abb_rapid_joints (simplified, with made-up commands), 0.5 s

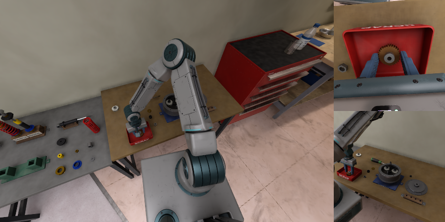R joints 4 59 46 124 -80 38 92, 383 229 29, -1 1 -100, -18 98 1, 46. Torso joints 596. Base. Head -12 55. Camera -7 135 796, 55 -12 -82, -22 -98 0
MoveAbsJ [4.3,58.6,46.3,124.4,-80.2,38.2,91.9], v10, fine, tool0;
g_MoveTo 45.8;
Set_torso [596.1];
Set_base [0.0,0.0,0.0];
Set_head [-12.5,55.5];

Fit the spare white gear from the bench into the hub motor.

MoveAbsJ [5.9,57.1,50.8,119.6,-71.2,42.7,82.9], v100, fine, tool0;
Set_head [-12.4,55.5];
